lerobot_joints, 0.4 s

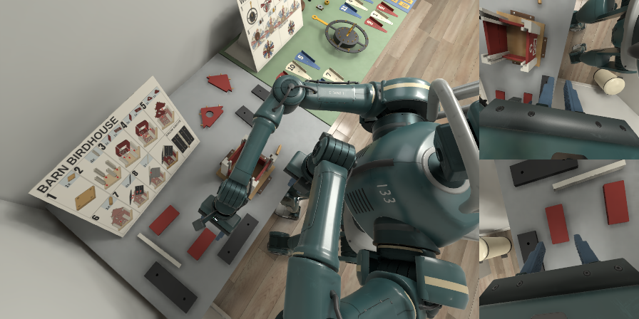R joints 89 -7 -102 72 -93 54 16, 471 190 71, 17 38 -91, 91 -42 0, 57. L joints 121 24 -94 126 -61 81 -15, 269 40 233, 0 0 -100, -91 41 0, 20. Torso joints 404. Base. Camera 443 249 819, -1 -38 -92, -97 -21 10
{"right_j1.pos": 89.2, "right_j2.pos": -6.7, "right_j3.pos": -102.4, "right_j4.pos": 71.9, "right_j5.pos": -93.4, "right_j6.pos": 53.9, "right_j7.pos": 15.8, "right_grip.pos": 52, "left_j1.pos": 121.3, "left_j2.pos": 23.8, "left_j3.pos": -93.8, "left_j4.pos": 126.5, "left_j5.pos": -61.4, "left_j6.pos": 81.0, "left_j7.pos": -15.2, "left_grip.pos": 18, "t1.pos": 404.1, "forward.pos": 0.0, "left.pos": 0.0, "turn_left.pos": 0.0}

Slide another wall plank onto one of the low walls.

{"right_j1.pos": 85.5, "right_j2.pos": -8.8, "right_j3.pos": -104.3, "right_j4.pos": 67.9, "right_j5.pos": -95.0, "right_j6.pos": 51.4, "right_j7.pos": 14.7, "right_grip.pos": 52, "left_j1.pos": 121.3, "left_j2.pos": 23.8, "left_j3.pos": -93.8, "left_j4.pos": 126.4, "left_j5.pos": -61.4, "left_j6.pos": 81.0, "left_j7.pos": -15.2, "left_grip.pos": 19, "t1.pos": 404.1, "forward.pos": 0.0, "left.pos": 0.0, "turn_left.pos": 0.0}
